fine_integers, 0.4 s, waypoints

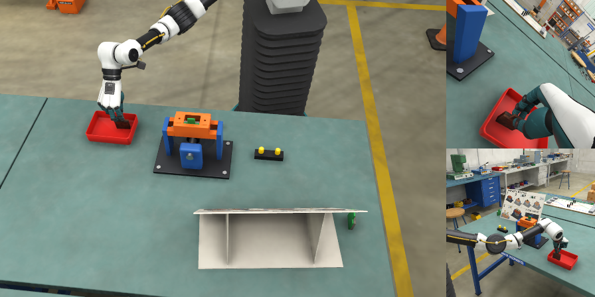R 457 -731 932, 0 0 -100, 97 -26 0, 0, tips 15 39 124, 24 54 126, 6 55 125, -10 42 56, -22 41 51. Base. Camera 1426 -527 1946, -60 11 -79, 17 99 0
45729,-73132,93244,24892,19153,-16,37,1456,3904,12433,2383,5397,12563,639,5486,12507,-1009,4229,5611,-2177,4141,5134,0,0,0

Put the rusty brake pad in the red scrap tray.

45774,-73041,95352,24864,19111,103,2117,1443,2607,12456,2436,6733,12570,597,6748,12520,-1009,4229,5911,-2177,4041,5334,-45,-39,2
